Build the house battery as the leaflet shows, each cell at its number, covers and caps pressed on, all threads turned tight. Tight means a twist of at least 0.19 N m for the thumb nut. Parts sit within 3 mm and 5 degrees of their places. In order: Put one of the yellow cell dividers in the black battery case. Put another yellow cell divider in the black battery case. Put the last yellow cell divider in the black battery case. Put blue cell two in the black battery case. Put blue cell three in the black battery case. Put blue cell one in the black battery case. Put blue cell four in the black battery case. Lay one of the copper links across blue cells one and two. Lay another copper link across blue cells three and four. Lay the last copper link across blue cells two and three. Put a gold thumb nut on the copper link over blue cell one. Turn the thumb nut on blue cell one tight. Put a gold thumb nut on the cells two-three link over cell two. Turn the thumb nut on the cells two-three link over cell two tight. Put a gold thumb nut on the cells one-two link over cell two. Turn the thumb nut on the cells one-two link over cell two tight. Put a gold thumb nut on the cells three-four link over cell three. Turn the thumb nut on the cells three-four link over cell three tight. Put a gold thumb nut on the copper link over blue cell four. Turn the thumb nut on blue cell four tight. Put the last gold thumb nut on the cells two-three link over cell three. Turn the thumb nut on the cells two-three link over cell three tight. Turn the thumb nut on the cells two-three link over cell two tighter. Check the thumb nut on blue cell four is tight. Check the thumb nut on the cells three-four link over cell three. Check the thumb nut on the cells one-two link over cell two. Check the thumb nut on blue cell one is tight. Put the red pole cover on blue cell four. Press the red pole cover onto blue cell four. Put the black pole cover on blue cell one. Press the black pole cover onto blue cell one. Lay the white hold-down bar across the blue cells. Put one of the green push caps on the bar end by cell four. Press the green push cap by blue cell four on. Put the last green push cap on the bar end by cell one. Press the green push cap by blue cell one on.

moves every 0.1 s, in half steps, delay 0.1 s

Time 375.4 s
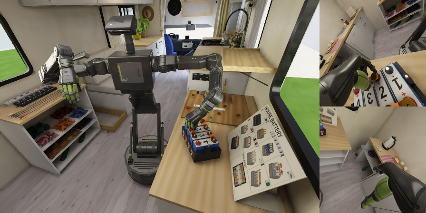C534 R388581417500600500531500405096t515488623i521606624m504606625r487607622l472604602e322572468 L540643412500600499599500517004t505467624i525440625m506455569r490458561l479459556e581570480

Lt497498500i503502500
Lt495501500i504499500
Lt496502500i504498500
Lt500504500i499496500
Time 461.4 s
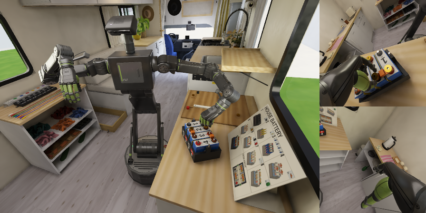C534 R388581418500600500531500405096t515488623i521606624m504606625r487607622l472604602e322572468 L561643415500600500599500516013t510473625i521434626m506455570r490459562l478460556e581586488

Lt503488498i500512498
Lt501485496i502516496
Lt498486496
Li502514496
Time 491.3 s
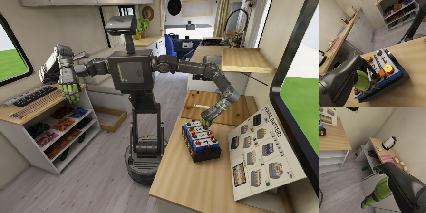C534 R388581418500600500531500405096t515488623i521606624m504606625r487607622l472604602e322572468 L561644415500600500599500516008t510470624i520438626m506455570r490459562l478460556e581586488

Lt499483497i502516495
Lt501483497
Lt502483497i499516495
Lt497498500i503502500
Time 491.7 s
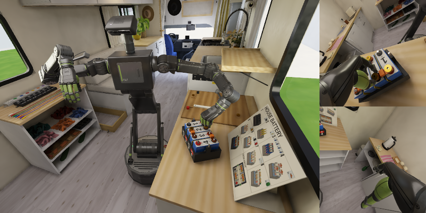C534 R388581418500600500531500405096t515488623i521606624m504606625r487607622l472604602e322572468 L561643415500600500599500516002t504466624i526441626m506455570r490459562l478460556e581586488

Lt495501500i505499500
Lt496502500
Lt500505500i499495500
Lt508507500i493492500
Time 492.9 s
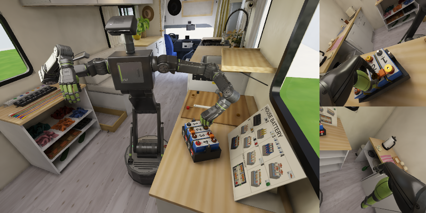C534 R388581417500600500531500405096t515488623i521606624m504606625r487607622l472604602e322572468 L561644415500600500599500516009t515470624i515438626m506455570r490459562l478460556e581586488

Lt497486496i504514495
Lt497485496i505515495
Lt497484496i504515495
Lt498483497
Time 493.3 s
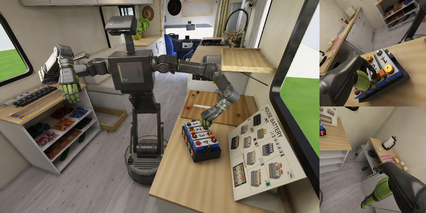C534 R388581418500600500531500405096t515488623i521606624m504606625r487607622l472604602e322572468 L561644415500600500599500516008t511470624i520438626m506455570r490459562l478460556e581586488

Lt500483497i501516495
Lt502483497
Lt496496500i504504500
Lt496499500i504501500
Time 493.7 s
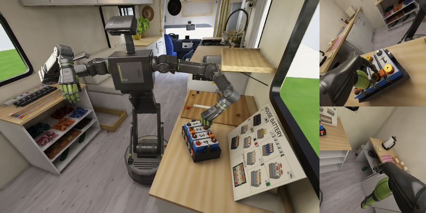C534 R388581418500600500531500405096t515488623i521606624m504606625r487607622l472604602e322572468 L561644415500600500599500516003t504466624i527441626m506455570r490459562l478460556e581586488

Lt495501500i504499500
Lt498503500i501497500
Lt504507500i495494500
Lt512508500i489492500
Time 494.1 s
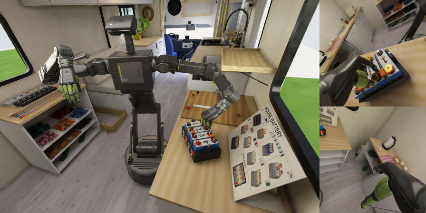C534 R388581417500600500531500405096t515488623i521606624m504606625r487607622l472604602e322572468 L561644414500600500599500516007t501469625i529439626m506455570r490459562l478460556e581586488

Lt515507500i486494500
Lt512502499i490499499
Lt506494499i496506499
Lt502487497i500513497
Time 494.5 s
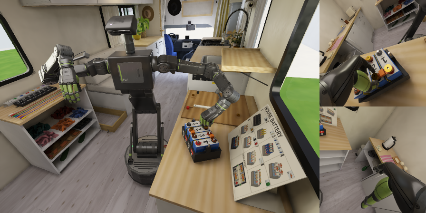C534 R388581417500600500531500405096t515488623i521606624m504606625r487607622l472604602e322572468 L561644415500600500599500516013t516473624i515435625m506455570r490459562l478460556e581586488

Lt501485497i502515497
Lt497487497i502514497
Lt497487497i503514496
Lt497486496i503514495
Lt497485496i504515495
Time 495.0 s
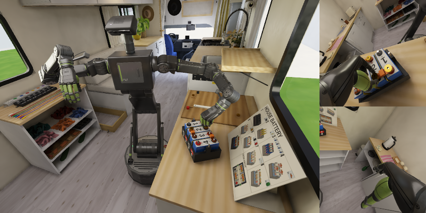C534 R388581418500600500531500405096t515488623i521606624m504606625r487607622l472604602e322572468 L561644415500600500599500516009t514471625i516437626m506455570r490459562l478460556e581586488

Lt497484496i504515495
Lt497483497i504515496
Lt498483497i502516495
Lt500483497i501516495
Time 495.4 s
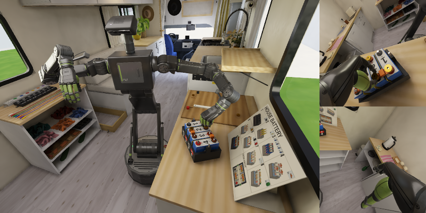C534 R388581418500600500531500405096t515488623i521606624m504606625r487607622l472604602e322572468 L561644415500600500599500516007t508469625i523439626m506455570r490459562l478460556e581586488

Lt502483497i499516495
Lt496498500i503502500
Lt495501500i504499500
Lt496503500i502498500
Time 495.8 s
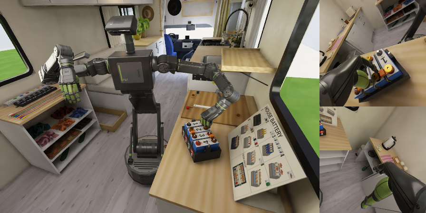C534 R388581417500600500531500405096t515488623i521606624m504606625r487607622l472604602e322572468 L561644415500600500599500516002t502466625i529442626m506455570r490459562l478460556e581586488

Lt502505500i498495500
Lt509508500i491492500
Lt515507500i487493500
Lt513504500i488497500
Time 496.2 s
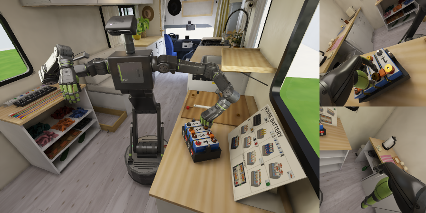C534 R388581418500600500531500405096t515488623i521606624m504606625r487607622l472604602e322572468 L561644415500600500599500516011t506472625i524435626m506455570r490459562l478460556e581586488

Lt508497499i493503499
Lt503490498i499511498
Lt502485497i502515497
Lt498486497i502515497
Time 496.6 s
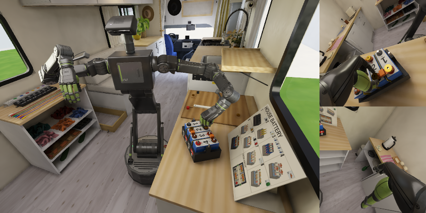C534 R388581417500600500531500405096t515488623i521606624m504606625r487607622l472604602e322572468 L561644415500600500599500516011t516472624i515436625m506455570r490459562l478460556e581586488

Li502514496
Lt498486496
Lt498486496i503514495
hold
Lt498485496i504515495
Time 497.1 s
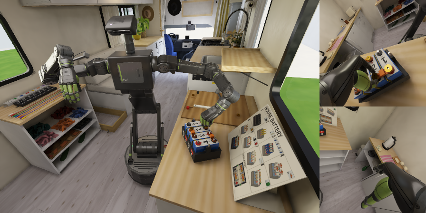C534 R388581418500600500531500405096t515488623i521606624m504606625r487607622l472604602e322572468 L561644415500600500599500516009t514471625i517437626m506455570r490459562l478460556e581586488

Lt498485496
Lt498484496
Li501515495
Lt497499500i502501500
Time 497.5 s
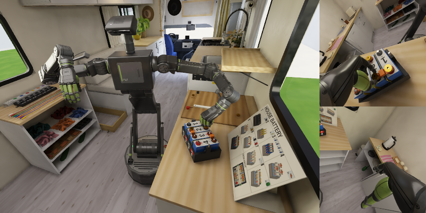C534 R388581418500600500531500405096t515488623i521606624m504606625r487607622l472604602e322572468 L561644415500600500599500516008t510470624i521438626m506455570r490459562l478460556e581586488

Lt497502500i503498500
Lt497503500i502497500
Lt500503500i500497500
Lt504503500i496497500
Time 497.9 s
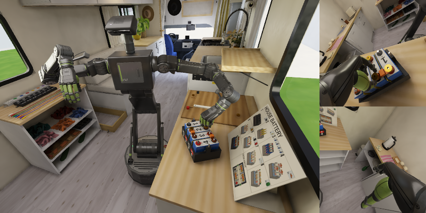C534 R388581417500600500531500405096t515488623i521606624m504606625r487607622l472604602e322572468 L561644415500600500599500516012t507472624i524435626m506455570r490459562l478460556e581586488

Lt508503500i492498500
Lt509502500i492499500
Lt506498499i495502499
Lt503492498i500509498
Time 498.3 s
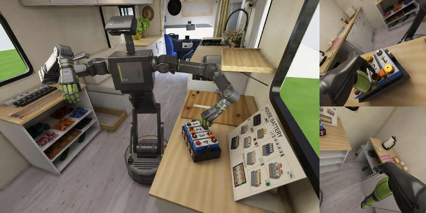C534 R388581417500600500531500405096t515488623i521606624m504606625r487607622l472604602e322572468 L561644415500600500599500516015t516474624i515433626m506455570r490459562l478460556e581586488

Lt501486497i502515497
Lt500485497i502515497
Lt497487497
hold
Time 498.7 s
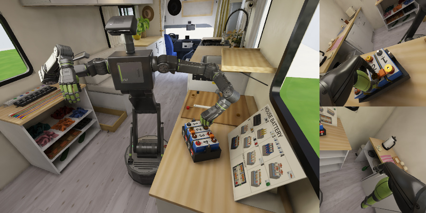C534 R388581417500600500531500405096t515488623i521606624m504606625r487607622l472604602e322572468 L561643415500600500599500516009t516471624i515437626m506455570r490459562l478460556e581586488

hold
Li503514496
Lt499487497
Lt499486497
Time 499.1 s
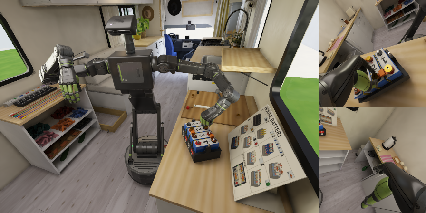C534 R388581418500600500531500405096t515488623i521606624m504606625r487607622l472604602e322572468 L561643415500600500599500516009t514471624i516437626m506455570r490459562l478460556e581586488

Li502514495
Lt499486496
hold
L498500501t500502500i501498500
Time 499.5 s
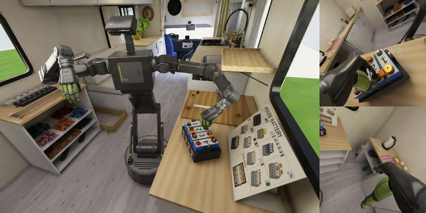C534 R388581418500600500531500405096t515488623i521606624m504606625r487607622l472604602e322572468 L561644415500600500599500516009t512470624i517438626m506455570r490459562l478460556e581586488

Lt500505500i501495500
hold
Lt502503500i499497500
Lt503501500i497499500
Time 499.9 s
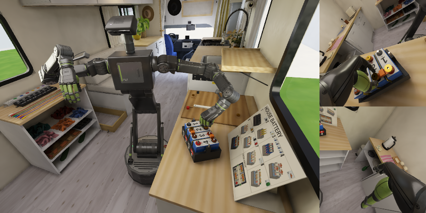C534 R388581417500600500531500405096t515488623i521606624m504606625r487607622l472604602e322572468 L561644415500600500599500516015t512475624i518433626m506455570r490459562l478460556e581586488

Lt504500500
Lt503498500i498501500
Lt502494499i500506499
Lt501488498i501513498
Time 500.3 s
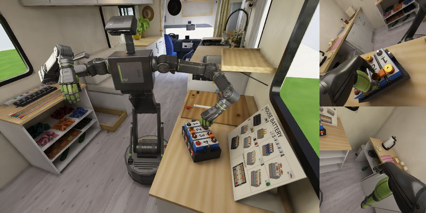C534 R388581417500600500531500405096t515488623i521606624m504606625r487607622l472604602e322572468 L561644415500600500599500516013t516473624i515434626m506455570r490459562l478460556e581586488

Lt500484497i502516497
Lt497486497i502514497
Li502513496
hold
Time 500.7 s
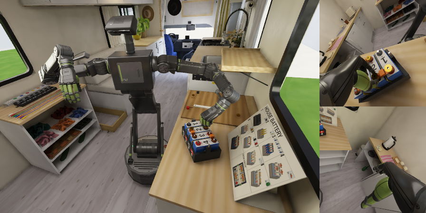C534 R388581418500600500531500405096t515488623i521606624m504606625r487607622l472604602e322572468 L561644415500600500599500516009t515471625i515438626m506455570r490459562l478460556e581586488

hold
Li502513496
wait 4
Lt502488497i502511497
Lt501496498i501503498
Lt501503500i500496500
Lt500504500i500495500
hold
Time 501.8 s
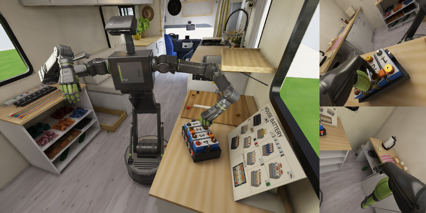C534 R388581417500600500531500405096t515488623i521606624m504606625r487607622l472604602e322572468 L561644415500600500599500516012t516473624i516436626m506455570r490459562l478460556e581586488

hold
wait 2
Lm500500501r500500501l500500501
Lm500500502r500500502l501501503
Li499499500
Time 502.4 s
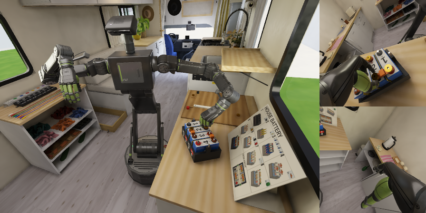C534 R388581417500600500531500405096t515488623i521606624m504606625r487607622l472604602e322572468 L561644415500600500599500516016t515475625i516433626m506455571r490459563l478460557e581586488

Lt500494500i500506500m500501503r500501503l501501503
hold
Li500507500
Lt500498499i500503499
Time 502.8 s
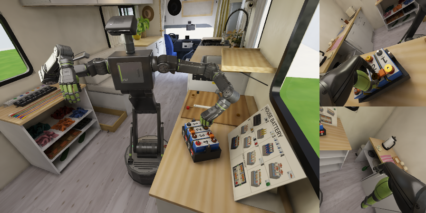C534 R388581417500600500531500405096t515488623i521606624m504606625r487607622l472604602e322572468 L561644415500600500599500516010t515472625i515437626m506456574r490460566l479461560e581586488

Lt500493498i501508497r500500499l500500499
Lt501487496i502513495m500500497r500500497l500500497
Lt501484496i502516495l501500497
Lm500500497r500500497
Lt501485496m500500497r500500497l501499497
Lm500500497
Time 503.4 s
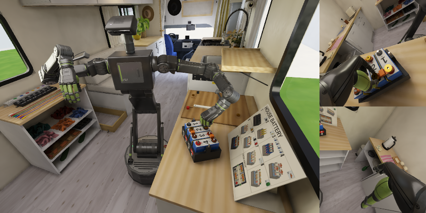C534 R388581417500600500531500405096t515488623i521606624m504606625r487607622l472604602e322572468 L561644415500600500599500516009t515471624i515438626m507456571r490460563l479461557e581586488

Lm500500497r500500497l500500498
Lm500500497r500500497l500500498
hold
Lm500500497r499499497l500499498
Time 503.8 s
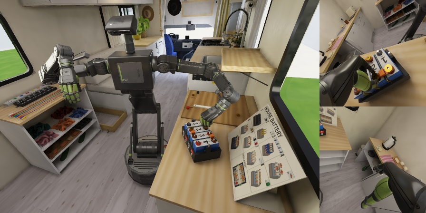C534 R388581417500600500531500405096t515488623i521606624m504606625r487607622l472604602e322572468 L561644415500600500599500516009t515471624i515438626m507456567r491460560l479460554e581586488

hold
Lm500500497l500499498
hold
Lm500499498r500499499l500499499
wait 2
Lt501487496i502512496m500500501r500500501l500500501
Lt500500499i500499499m500501502r500501502
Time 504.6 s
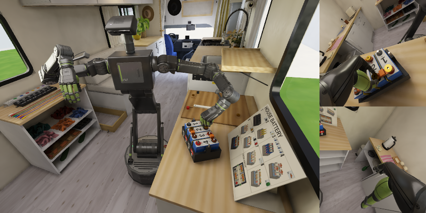C534 R388581417500600500531500405096t515488623i521606624m504606625r487607622l472604602e322572468 L561644415500600500599500516009t515471624i515438626m507455563r490458556l478458551e581586488

Lt500505500i500495500m500501503r500501503l500501502
Lm500500503l501501502
Lr500500502l501501502
Lm500500502r500500502
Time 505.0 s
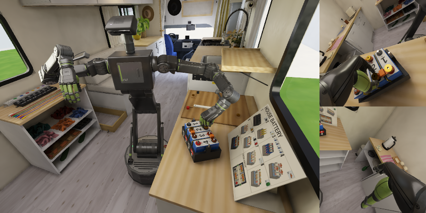C534 R388581417500600500531500405096t515488623i521606624m504606625r487607622l472604602e322572468 L561644415500600500599500516016t515476624i515433626m507456567r490459560l479460554e581586488

Ll500500501
Lt500496499i500504499m500500502l500500501
Lt501488498i501512498r500500501
Lt501482496i502518496
Lt498483496i503518495m500500501r500500501l501500501
hold
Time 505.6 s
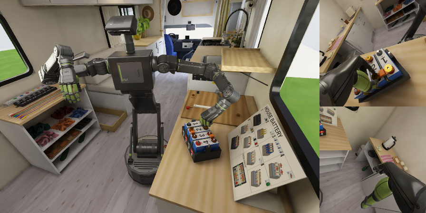C534 R388581417500600500531500405096t515488623i521606624m504606625r487607622l472604602e322572468 L561644415500600500599500516009t515471624i515438625m507456568r490459561l478460555e581586488

Lt498483496
Lt498482496i503517495r500500501
Li504518494
Lt499481495i504518494m500500501
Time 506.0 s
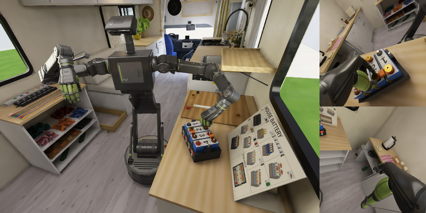C534 R388581418500600500531500405096t515488623i521606624m504606625r487607622l472604602e322572468 L561644415500600500599500516008t511470625i517438626m507456569r490459562l479460556e581586488

Lt500480496i503519494
Lt502480496
Li498518494
Lt497498500i502503500
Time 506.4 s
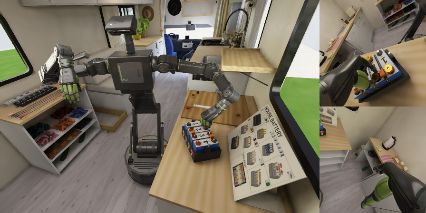C534 R388581418500600500531500405096t515488623i521606624m504606625r487607622l472604602e322572468 L561644415500600500599500516003t504466624i526442626m507456570r490459563l479460556e581586488

Lt496500500i503500500
Lt495502500i504499499
Lt498503500i501497499
Lt504506500i496494500
